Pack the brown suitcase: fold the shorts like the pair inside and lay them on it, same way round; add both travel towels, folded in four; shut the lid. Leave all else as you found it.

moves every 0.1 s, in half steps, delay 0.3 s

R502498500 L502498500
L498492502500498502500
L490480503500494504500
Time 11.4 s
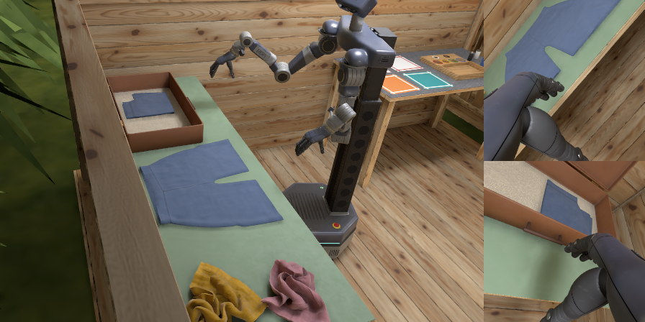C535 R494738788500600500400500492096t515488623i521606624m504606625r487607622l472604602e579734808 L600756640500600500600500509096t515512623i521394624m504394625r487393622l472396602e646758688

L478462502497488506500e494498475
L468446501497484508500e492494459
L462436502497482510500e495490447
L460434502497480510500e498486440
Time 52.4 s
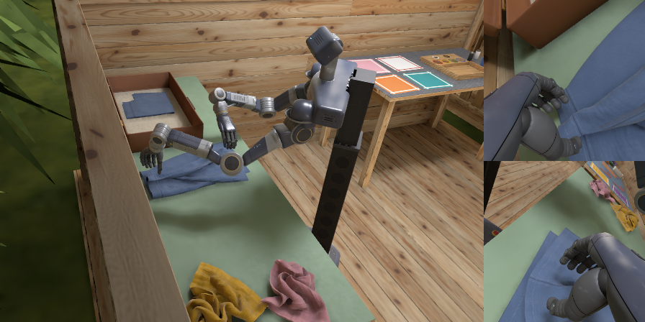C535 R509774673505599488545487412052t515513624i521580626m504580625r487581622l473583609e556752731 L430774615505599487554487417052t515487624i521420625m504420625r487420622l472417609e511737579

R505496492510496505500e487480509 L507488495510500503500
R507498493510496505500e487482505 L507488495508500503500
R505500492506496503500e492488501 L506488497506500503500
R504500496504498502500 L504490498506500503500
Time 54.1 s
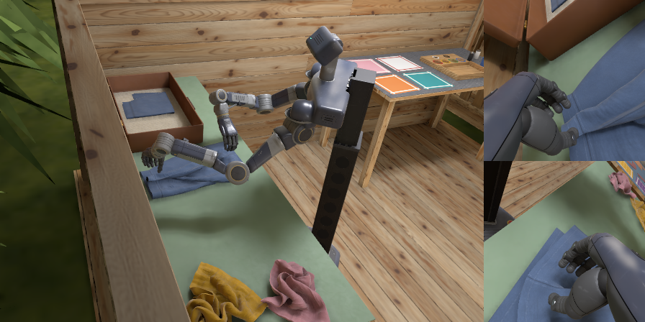C535 R509774670500600500553500415038t515520624i521573625m504573625r487574622l473577609e552747731 L432771611497600507552508415031t515475624i521430625m504428625r487430621l473428609e518743574

R500508498500496500500m500501500 L505508490515504508500t499509503i501494502m500499501
R500508498500496502500 L505510488515504508500
R498508498500496502500 L503512490517504508500
R498510500502496500500 L503510492515504508500t500503500
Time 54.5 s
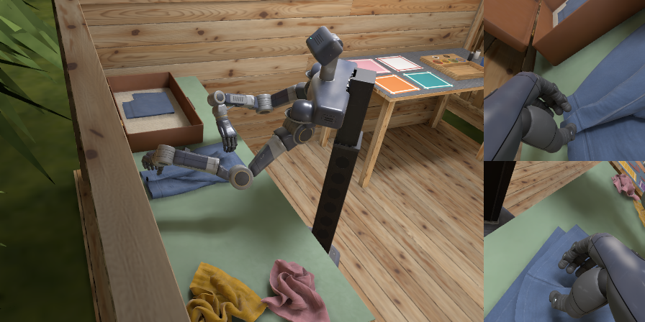C535 R508776669501600500556500417037t515521624i521573625m504573626r487574622l473576609e551746729 L432774608491597520548522415016t516466623i521437624m504433625r487431621l472430609e522747572

R500510500502496500500 L503512492515504508500
R500510500500496500500 L503514492515502508500
R498510498498496500500 L503514494515502508500
R498510498500496500500 L502514496515504510500
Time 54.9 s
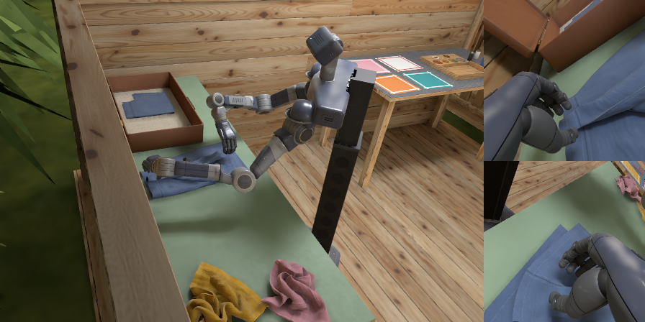C535 R508778668500600500558500418038t515521624i521573625m504573625r487574622l473576609e550746728 L432776607487594531545534417026t515474625i521432626m504433625r487431621l472430609e523749572

R500510498500496500500 L502516496515504510500
R500512500500496502500 L502516496513504507500
R500514500 L502514498513504507500
R502514500500498500500 L502514502511502507500
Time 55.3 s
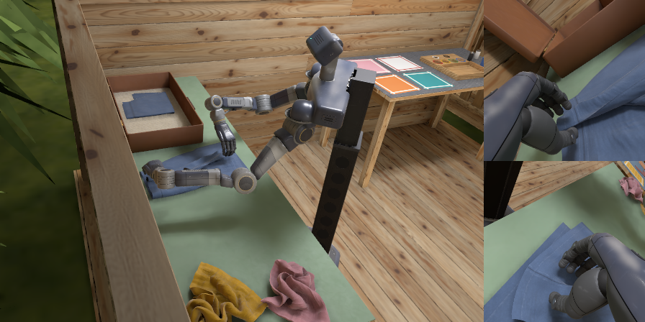C535 R507781668500600500560500420038t515521624i521573625m504573625r487574622l473576609e549746727 L432779605482589543540546421027t515474624i521432626m504432625r487431621l472430609e524751573

R502514500 L499512508
R502514500500498500500 L496510516502500502500
R504512502 L496504520
R504508502 L496500520
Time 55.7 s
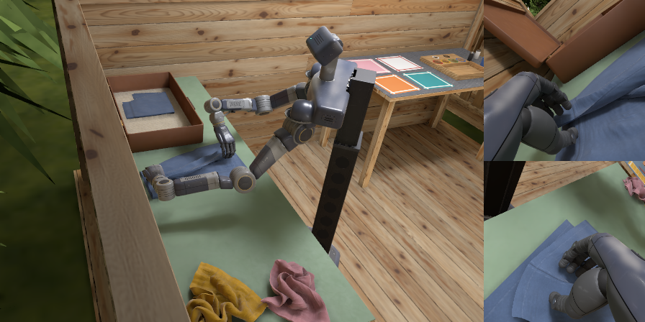C535 R506784668500600500562500422038t515521624i521573625m504573625r487574622l473576609e549747726 L432783605478583552535556425027t515474624i521432626m504432625r487431621l472430609e523751575

R502506502 L496500518
L497498514
R502500500 L499498508
hold
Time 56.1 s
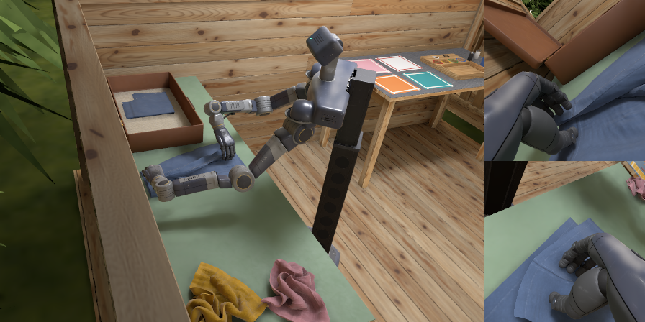C535 R507787668500600500563500422038t515521624i521573625m504573625r487574622l473576609e550748726 L430785609477582553535557426026t515474624i521432626m504432625r487431621l472430609e522751577

Rt500499501 Lt500501501
hold
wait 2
L502496504
L502494504
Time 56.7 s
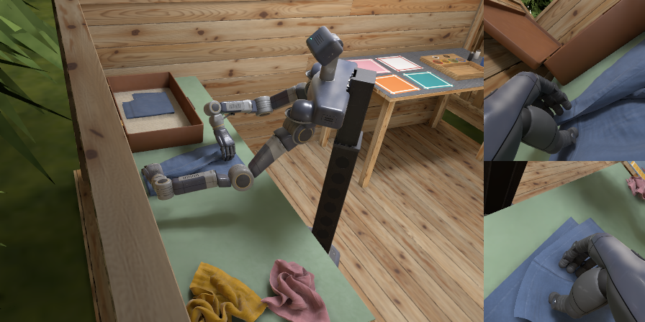C535 R506787668500600501563500422038t515520625i521573625m504573625r487574622l473576609e550748725 L429784610477582553535557426026t515474625i521432626m504432625r487431621l472430609e521751577

L501494506500502500500t500501500
Rt500500499 L501494508
L499496510
L499498510t501500499
L499498512
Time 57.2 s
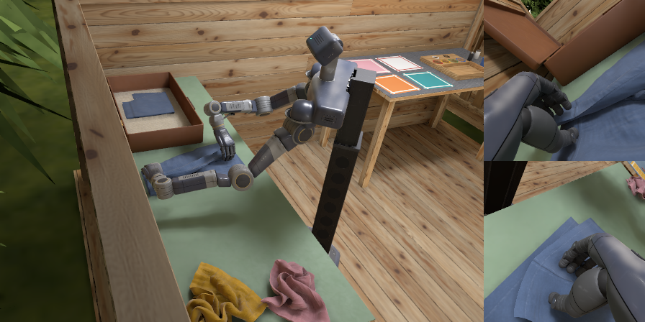C535 R506787668500600501563500422038t515520625i521573625m504573625r487574622l473576609e550748725 L429784611478582553535557426027t515475625i521432626m504432625r487431621l472430609e521750578

L499498514
L499498512
L499498508
Lt500499500
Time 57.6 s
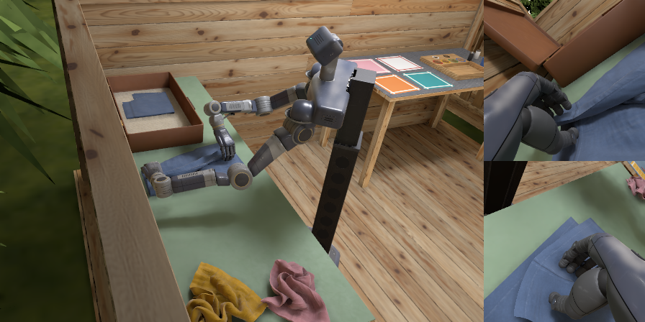C535 R506787668500600501563500422038t515520624i521574625m504573625r487574622l473576609e550748725 L429784613478582553534557426027t515475624i521432626m504432625r487431621l472430609e520750578

L502498502t499499500
hold
hold
L504498502
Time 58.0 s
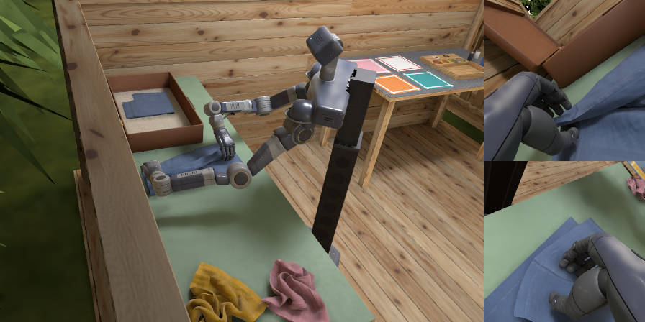C535 R506787668500600501563500422038t515520624i521574625m504573625r487574622l473576609e550748725 L428784614478582553534557426027t516474624i521432626m504432625r487431621l472430609e519750579

hold
L504498502498500498500t500500501
L502498504496500498500
L501498506494500497500
R502502502 L501498508490500495500
L501498510488498495500
Rt500500501 L499498510488498497500
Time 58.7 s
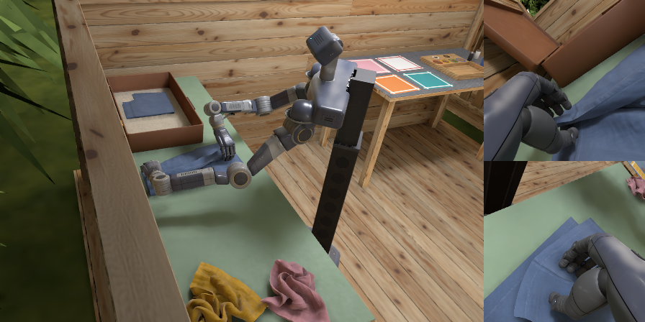C535 R506787668500600501563500422038t515520624i521574625m504573625r487574622l473576609e550748725 L428784615479583551535555425027t515474625i521432626m504432625r487431621l472430609e519749579

R502500502498502502500 L501498506490500497500
L501498506494500497500t500500499
R504502500500500500500 L502498504496500498500
hold
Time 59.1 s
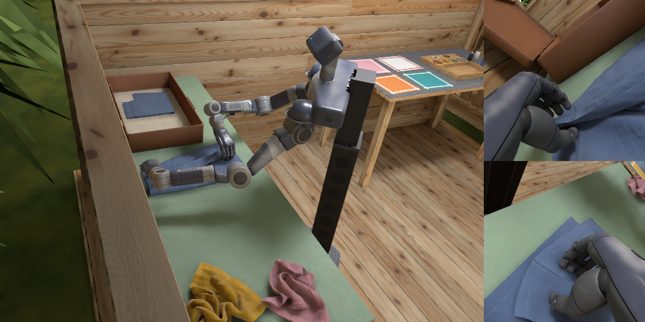C535 R506787668500600500563500422038t515520624i521574625m504573625r487574622l473576609e550748725 L427784616481587545538548421027t515474625i521432626m504432625r487431621l472430609e519749579

Ri500499501
hold
Rt500503500i500498500m500497500r500497500l500498500 Lt500499500i500504499m500502500r500502500l500503500
Rt500506500i500493500m500495500r500495500l500496500 Lt500496500i500506499m500505500r500504500l500505500
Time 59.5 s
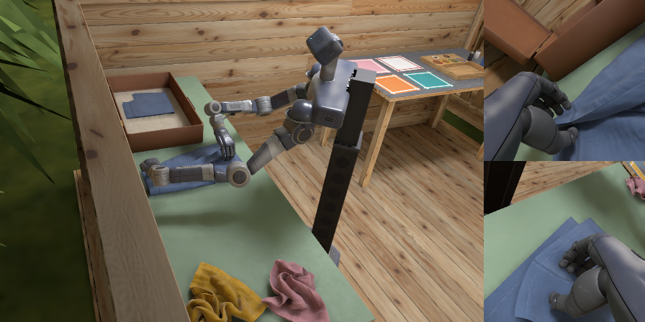C535 R506787668500600500562500422038t515520625i521573626m504573625r487574622l473576609e550748726 L427784616483589542538545419027t515474624i521432626m504432625r487431621l472430609e519749580

Rm500495500r500495500l500495500 Li500505500r500504500l500505500
Rt500506500i500494500m500495500r500495500l500495500 Li500504500m500505500r500504500l500505500
Rt500506499i500492499m500495500r500495500l500495500 Lt500497500i500504500m500505500r500504500l500506500
R502502502t500506499i500492499m500495500r500495500l500495500 Lt500497500i500505500m500505500r500504500l500506500
Rt500506500m500495500r500495500l500495500 Lt500497500m500505500r500504500l500506500
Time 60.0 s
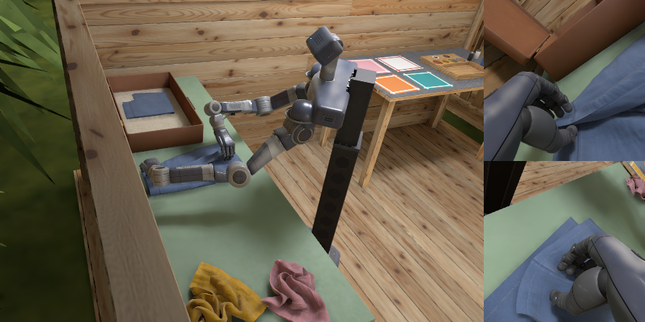C535 R507787668500600500562500422029t515525625i521568626m504569625r487569622l472572609e550748726 L427784616483589542538545419018t515471624i521437625m504437625r487435621l472435609e519749580

Rt500504500i500495500m500495500r500495500l500495500 Lt500496500i500504500m500505500r500504500l500506500
Rt500504500i500495500m500495500r500495500l500494500 Li500505500m500505500r500504500l501506500
Rt500506500i500495500m500495500r500495500l500494500 Lt500496500i500505500m500505500r500504500l501506500
Ri500494500m500495500r500495500l500494500 Lt500496500i500505500m500506500r500504500l500506500
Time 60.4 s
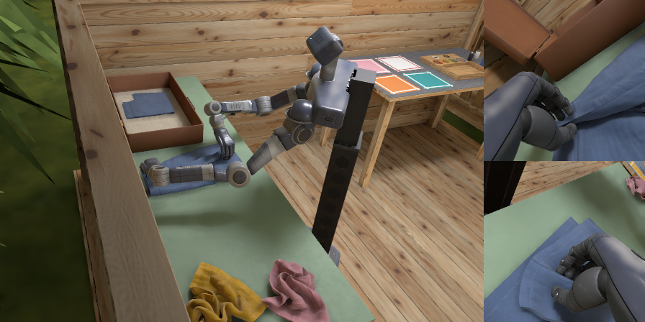C535 R506787668500600500562500422017t515530625i521561625m504563625r487562622l472566609e550748726 L427784616483589542538545419010t515468624i521442625m504443625r487440621l472442610e519749580

Rt500508499i500493499m500494499r500495500l500494500 Lt500496500i500505499m500506499r500504500
Ri500492499m500494500r500495500l500494500 Lt500495500i500505499m500506499r500505500
Rt500504499i500492499m500494500r500494500l501494500 Lt500494500i500505499r500505500
Ri500493498m500494500r500494500l501494500 Lt500493498i499504499m500503498r500506500
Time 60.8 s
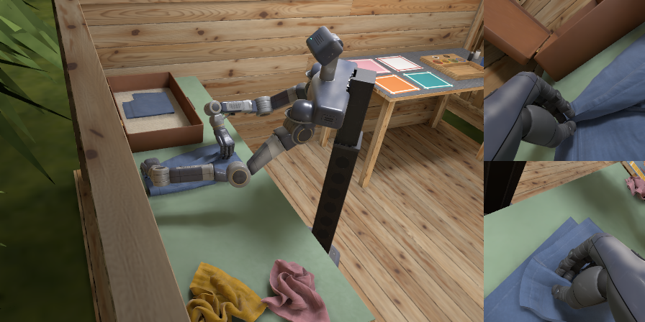C535 R506787668500600500562500422009t515532626i521556626m504557626r487555622l472557609e550748726 L427784616483589542538545419001t515465625i522448626m504449626r487446621l472450610e519749580

Rm500493499r500495500 Lt502473489i498514494m501509495
Rt500509498i499496499m500498499 Lt505458477i497523488m502514492
Rt503528490i498488495m501494497 Lt507451470i496526485m502516491
Rt505544478i497479489m501490493 Li496526486
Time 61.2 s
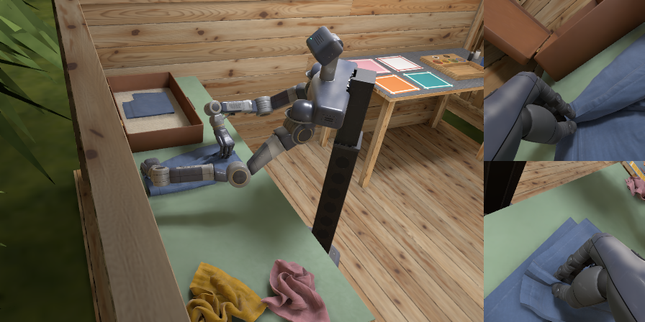C535 R506787668500600500563500422002t515532625i521548625m504550626r487549622l472550610e550748726 L427784616483589542538545419000t515464625i522450625m503450626r487452622l472451610e519749580

Rt507549471i498473485m501487492 Lt506455471
hold
Lt506455471i496529484
hold
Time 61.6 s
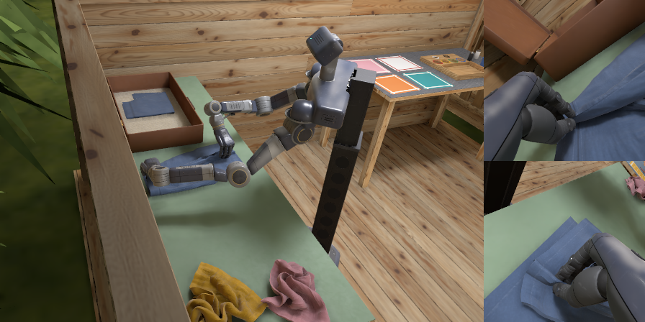C535 R506787668500600500562500422000t515535625i521550625m503551625r487547622l473549610e550748726 L427784616483589542538545419000t516461624i522448626m504453625r487453621l472451610e518749580

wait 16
R504498500 L502494502498500500500
R504492502 L502490502494500499500
R506486505500502500500 L502486504490500497500
R506480505 L502484504488500497500
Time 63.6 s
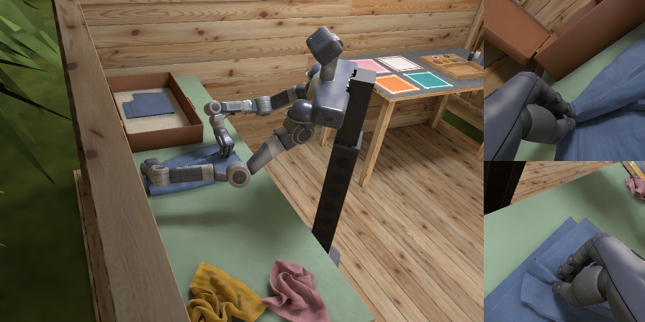C535 R506787668500600500562500422000t515535625i521550625m505551626r487547622l473549610e550748726 L427784616483589542538545419000t516461624i522448626m504453625r487453621l472451610e518749580

R504478504500502500500 L501482506488500497500
R501478506500504500500 L502484504488500495500
R501478506 L502484504486500495500
R503478506500502500500 L502482504486500495500
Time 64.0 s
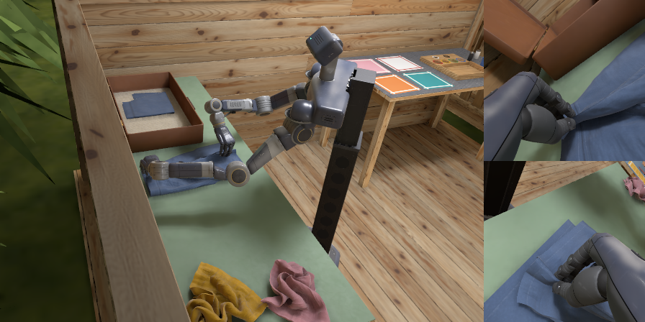C535 R507784668500600500562500421000t515535625i521550626m505551626r487547622l473549610e550748726 L427782617485592535539538416000t516461624i522448626m504453625r487453621l472451610e518748579

R503478508500502500500 L501484506488498495500
R503478508500502500500 L501484506488498495500
R503480508500502500500e497488510 L501484506486498495500
R501480510500504500500 L501484506486498495500
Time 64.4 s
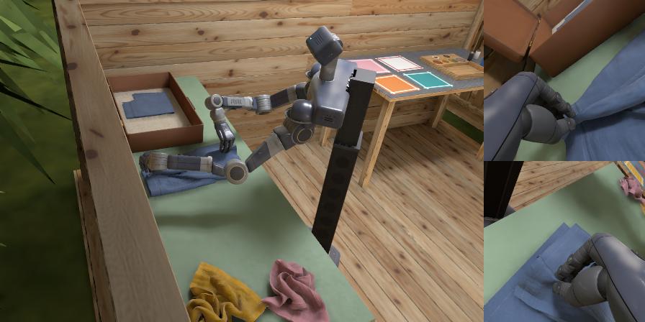C535 R507779669500600500560500420000t515535625i521550626m505551626r487547622l473549610e550747727 L426779617489596526541528413000t516461624i522448626m504453625r487453621l472451610e516745579

R501480512 L501486508486498495500
R501480512500502500500 L501486508486498495500e486476501
R501484510 L501490506490498497500
R501490506e497488510 L502492502494498497500
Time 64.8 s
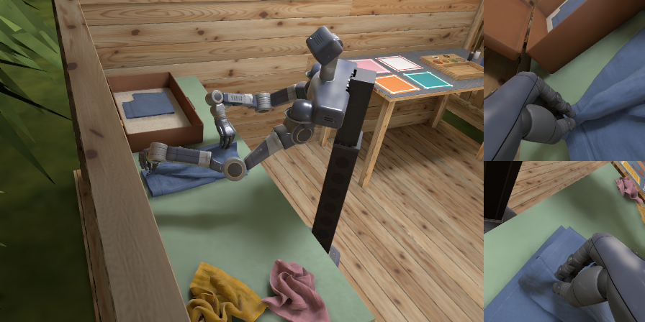C535 R506775672500600500558500418000t515535625i521550625m505551626r487547622l473549610e550744730 L426776618493599515543517411000t516461624i522448626m504453625r487453621l472451610e514741579

R502494504
hold
hold
hold
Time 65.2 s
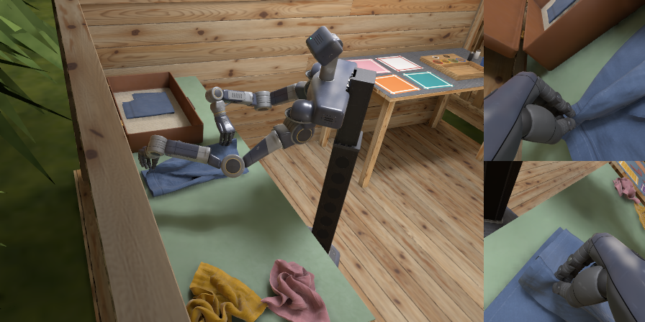C535 R506772673500600500558500418000t515535625i521550625m505551626r487547622l473549610e549743731 L426774618496599510545511411000t516461624i522448626m504453625r487453621l472451610e512738579

hold
hold
hold
R504498500
hold
hold
L502496502
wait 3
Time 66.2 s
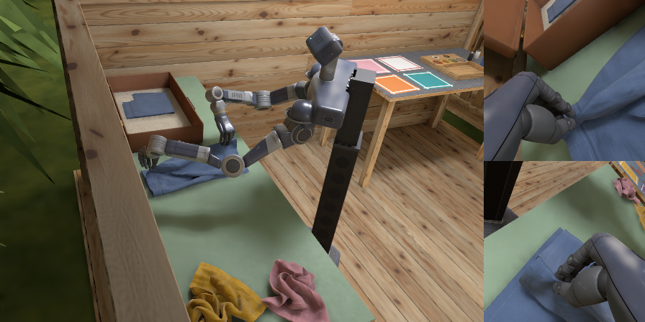C535 R506772673500600500558500418000t515535625i521550626m505551626r487547622l473549610e549743731 L426774618496599510545511411000t516461624i522448626m504453625r487453621l472451610e512738579

R504492498498502500500 L504492498498500500500
R505486494498504500500 L504488496496500500500
R507476489498504500500 L507480495494498497500
R510468485496506498500 L507476493494498497500
R510468481496506498500 L507474491494498497500
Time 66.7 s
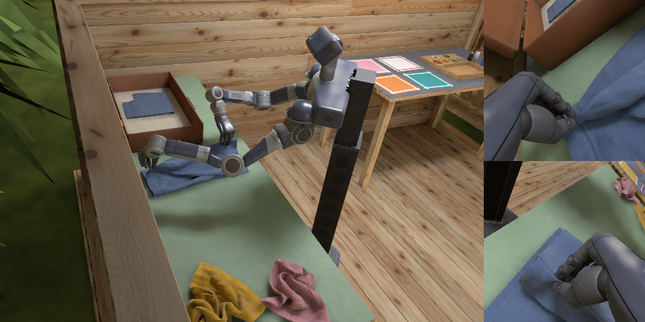C535 R506771672500600499557499418000t515535625i521550626m505551626r487547622l473549610e549743731 L426774618496599509545510411000t516461624i522448626m504453625r487453621l472451610e512738579

R510470481496506500500 L509474491494498497500
R510470481496506500500 L509474491492498497500
R510470479494506497500 L507474491492498497500
R512470479494506497500 L507476489494498497500
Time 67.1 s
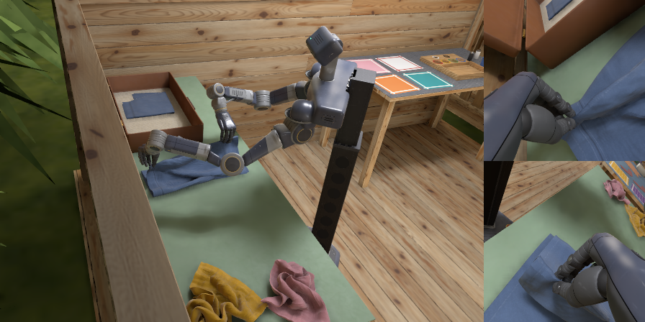C535 R508766669502600497554497416000t515535625i521550626m505551626r487547622l473549610e548742731 L427770616498600506546506412000t516460624i522448626m504453625r487453621l472451610e511736578

R512472479496506498500 L509478487496498498500
R510474477496506498500 L509476487498498500500
R512476475496506500500 L509476487
R512476475496506500500 L509478487500498500500
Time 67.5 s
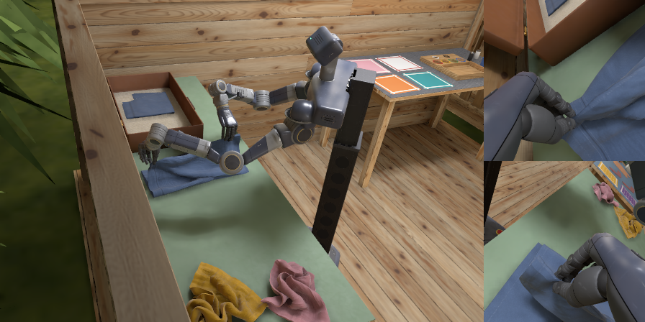C535 R509760664503600494550493413000t515536625i521550626m505551626r487547622l473549610e547741729 L428765614500600501548501412000t516460624i522448626m504453625r487453621l472451610e511733576

R512478475496508498500e494492495 L510480485
R512478475496508498500 L510480483500498500500
R515478473496506498500 L512478483
R515480471496506498500 L512480483500498500500
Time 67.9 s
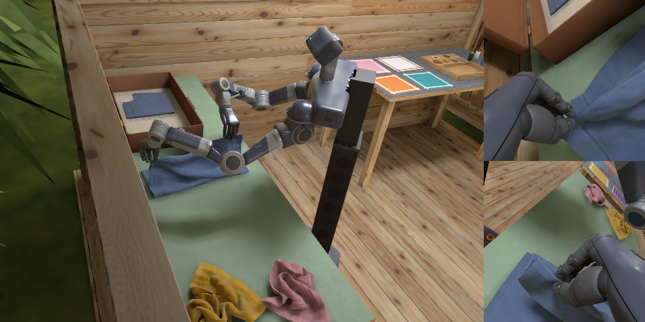C535 R512754658504599491545490411000t515536625i521550626m505551626r487547622l473549610e546740727 L430759610500600500549500413000t516460624i522448626m504453625r487453621l472451610e512732574

R515480471496506500500 L510480483
R512484479498506500500 L509484487500498500500
R509490487498504498500 L507488493
R505494492
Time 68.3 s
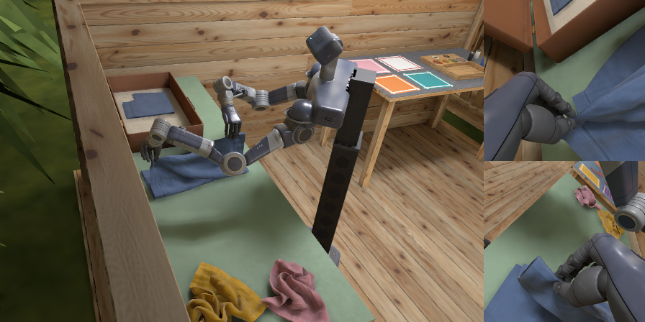C535 R514750652505599488541487409000t515536625i521550626m505551626r487547622l473549610e545740726 L431756606500600500550500413000t516460624i522448626m504453625r487453621l472451610e512731571

hold
L504498500
R504500502
hold
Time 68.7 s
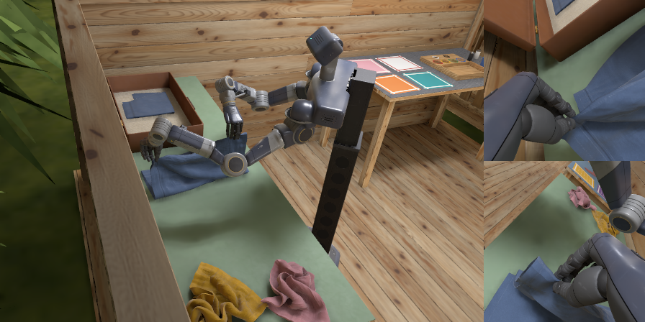C535 R515748648506599487538486409000t515536625i521550626m505552626r487547622l473549610e545740724 L432754604500600500551500414000t516460624i522448626m504453625r487453621l472451610e513731570

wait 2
R501502508500500502500 L502500504
R498506516502498502500 L501502506
R494512523504496502500 L501506508
R491516529504496502500 L499508510
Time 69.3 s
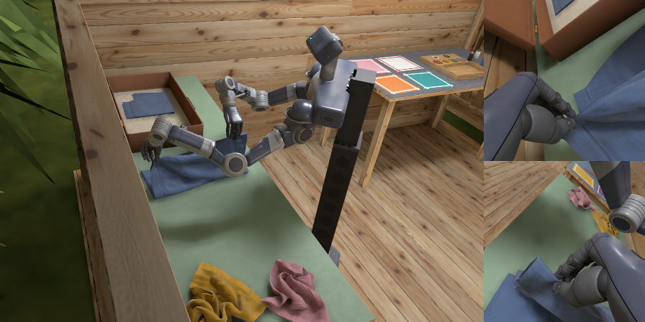C535 R515748648506599487538486409000t515536625i521550626m505552626r487547622l473549610e545740725 L432754604500600500551500414000t516460624i522448626m504453625r487453621l472451610e513731570

R491518531502496502500 L499510512
R491520531504496502500 L499512512
R493522529504494502500 L499512512500502502500
R493522529504494502500 L499512512
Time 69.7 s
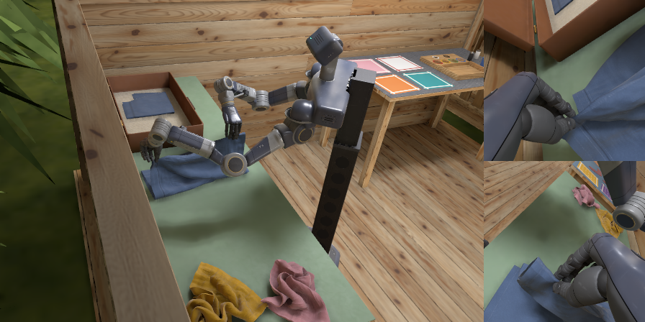C535 R514750653504599489540488409000t515536625i521550626m505551626r487547622l473549610e546740726 L431755605500600500551500414000t516460624i522448626m504453625r487453621l472451610e513731571

R493524527504496502500 L499512512
R493524525504496502500 L499514512
R496524524504496502500 L499514512
R496526524504496502500 L499514514498502500500
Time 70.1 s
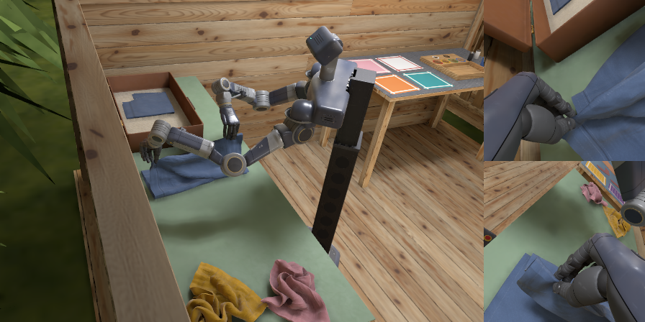C535 R511756660503600492544491411000t515536625i521550626m505551626r487547622l473549610e548742729 L430759608500600500550500413000t516460624i522448626m504453625r487453621l472451610e512733573

R496528524504496502500 L496516516
R496530524506496503500 L496518516
R496530524506496503500e503498510 L496520516
R496530522504496502500 L499518514500502500500
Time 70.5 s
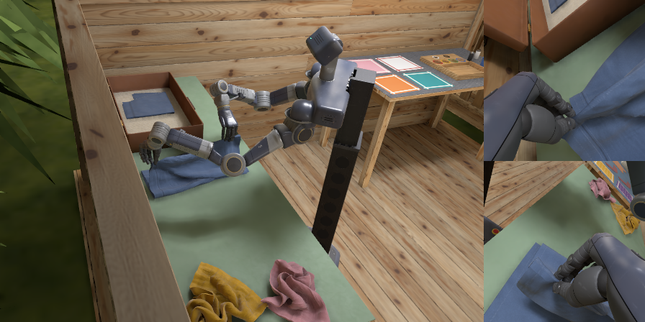C535 R509762665502600495547494412000t515536625i521550626m505551626r487547622l473549610e549743730 L429763611500600499549499413000t516460624i522448626m504453625r487453621l472451610e512734575

R496532516504496502500 L499516510
R501532508506496503500 L499512508
R504532502 L502510504e498496500
R504532498 L504508502
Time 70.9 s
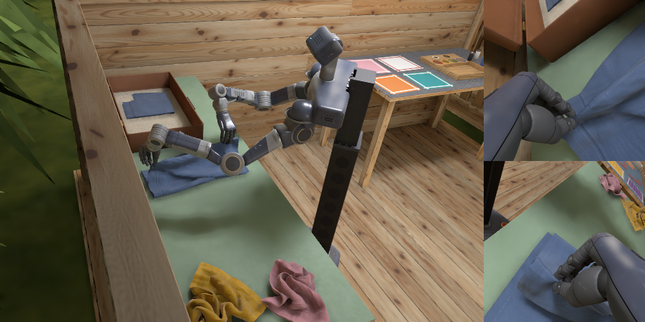C535 R508768670501600498550498413000t515536625i521550626m505551626r487547622l473549610e550744732 L428767613500600499549499413000t516460624i522448626m504453625r487453621l472451610e511735577

R505532494 L502506500
R507534491 L504504500
R510534485 L504502500
R510532483 L502502500
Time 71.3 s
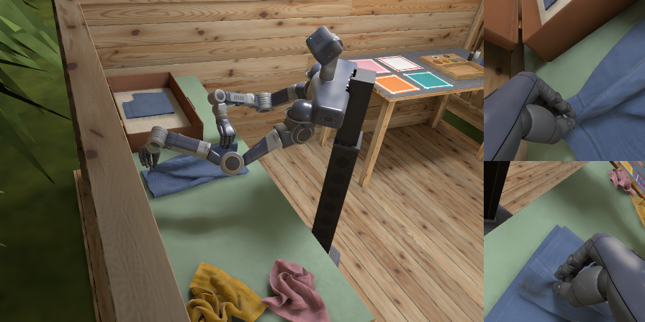C535 R507776671500600500551500414000t515536625i521550626m505551626r487547622l473549610e551746731 L428770614500600499549499413000t516460624i522448626m504453625r487453621l472451610e511735577

R510526485
R507516489
R507508493 L504498502
hold
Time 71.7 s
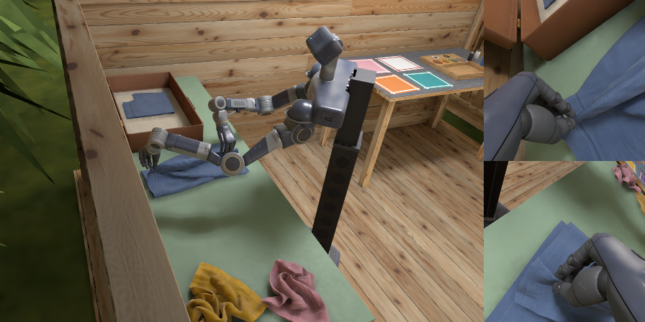C535 R509784667500600500551501414000t515536625i521550626m505551626r487547622l473549610e553749730 L428771614500600499549499413000t516460624i522448626m504453625r487453621l472451610e512735577

hold
hold
hold
hold
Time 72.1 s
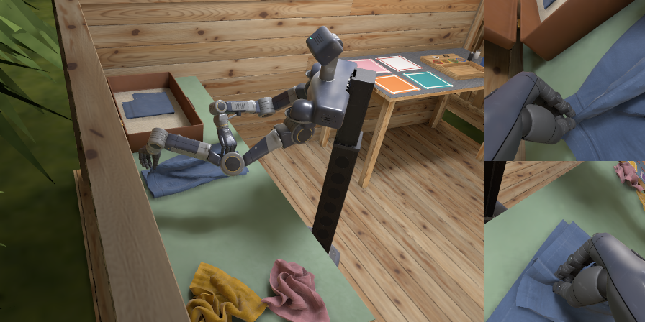C535 R509786666500600500551501414000t515536625i521550626m505551626r487547622l473549610e554751729 L428771614500600499549499413000t516460624i522448626m504453625r487453621l472451610e512736577

hold
Rt507546472i497473485
Rt504534483i498483491m500493495r500504500l499504500
Rt501512495i500500498m499504498r500507499l499510500
Rt500497500i500513501m499510500r500512500l500511500
Rt500494500i500513500m500510500r501508499l500509500
Rt500491501i499510500m500508501r500509500l500507500
Rt500495500i500503499m500502500l500505500
Rt500499500i500499500
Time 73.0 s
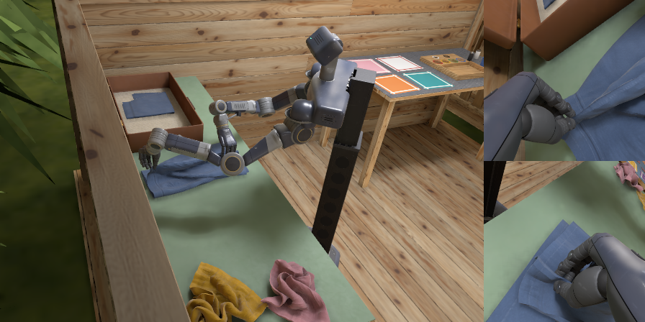C535 R509786665500600500551501414003t515538624i521555626m504557625r487554621l472558609e554751729 L428771614500600499549499413000t516460624i522448626m504453625r487453621l472451610e512736577

hold
hold
hold
hold
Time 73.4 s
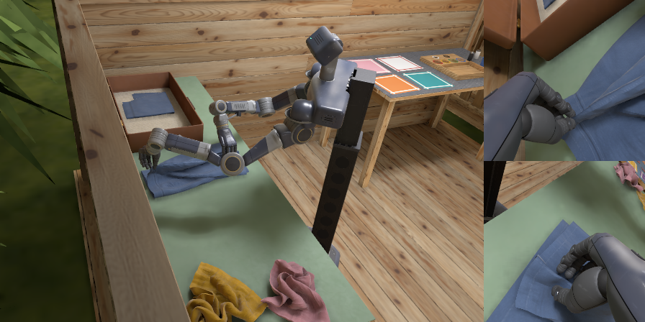C535 R510786665500600500551500414017t515531624i521563626m504563625r487563621l472565609e554751729 L428771614500600499549499413000t516460624i522448626m504453625r487453621l472451610e512736577

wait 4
R506496503498502500500t500495500i500505500m500505500r500505500l500505500
R510494505498504500500
R514494505500506500500
R517496508500508500500
R521498508500508500500
R521500508500508500500
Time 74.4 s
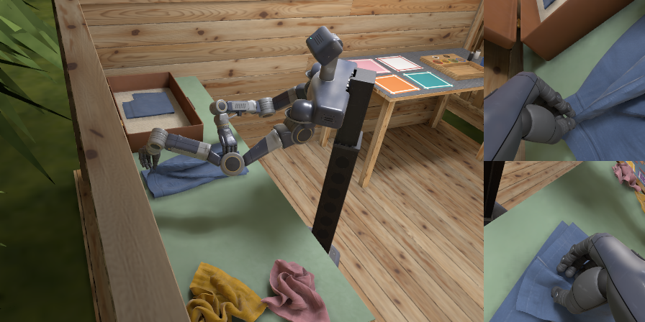C535 R510786666500600500550500413024t515528624i521566626m504566625r487567621l472569609e555751729 L428771614500600499549499413000t516460624i522448626m504453625r487453621l472451610e512736577

R522500506500508500500
R521500508500508500500e517508514
R519502508500506500500
R517504508500504500500
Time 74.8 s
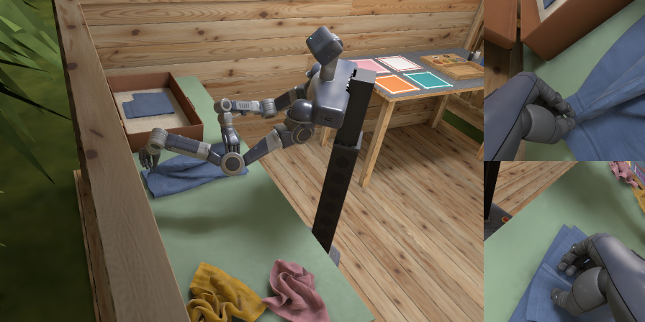C535 R514785667500600500544500410026t515526624i521568626m504568625r487568621l472570609e559754732 L428771614500600499549499413000t516460624i522448626m504453625r487453621l472451610e512736577

R514504505500504500500
R510504505
R508504503
hold
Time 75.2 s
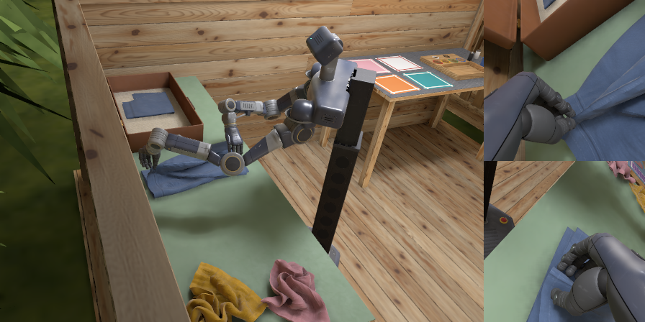C535 R518786669500600500540500408026t515526624i521568626m504568625r487568621l472570609e563757734 L428771614500600499549499413000t516460624i522448626m504453625r487453621l472451610e512735577

hold
hold
Rt500505500i500494500m500495500r500496500l500495500
hold
